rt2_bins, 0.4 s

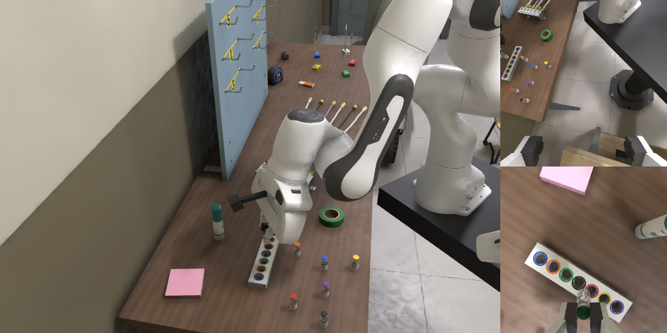R 619 -396 82, 32 -7 -95, -23 -97 0, 12. L 437 46 251, -20 -59 -78, -82 54 -19, 80. Camera 1034 271 782, -41 -72 -56, -85 52 -5

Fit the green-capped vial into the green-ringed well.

0 144 143 112 128 129 136 254 128 128 128 128 128 128 0
